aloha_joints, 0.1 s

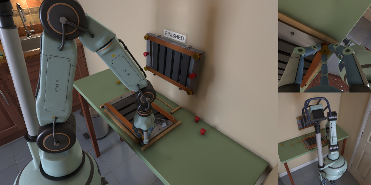R joints 21 3 138 6 31 157, 271 -110 46, 0 -1 -100, -100 5 0, 24, tips 0 -20 146, 17 11 147, -18 9 147. Torso joints 252. Base. Camera -67 -503 677, 50 63 -59, 78 -63 -2
[0.364, 0.055, 2.404, 0.100, 0.536, 2.742, 0.17, 0.000, -0.020, 0.146, 0.017, 0.011, 0.147, -0.018, 0.009, 0.147, 0.252, 0.000, 0.000, 0.000]

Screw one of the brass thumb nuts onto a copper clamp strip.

[0.362, 0.057, 2.400, 0.093, 0.543, 2.253, 0.19, 0.000, -0.022, 0.146, 0.019, 0.010, 0.146, -0.019, 0.010, 0.146, 0.252, 0.000, 0.000, 0.000]
